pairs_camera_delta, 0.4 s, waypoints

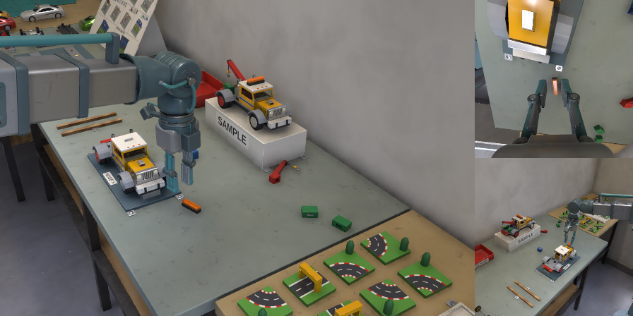R -116 45 992, -2 85 53, 67 -38 64, 26. Base. Camera 620, 1 -85 -53

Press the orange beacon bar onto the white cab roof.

position x=+22 y=+29 z=-4 rotation rx=-0.2 ry=-2.2 rz=-2.1 | base forward=+0 left=+0 turn_left=+0.0
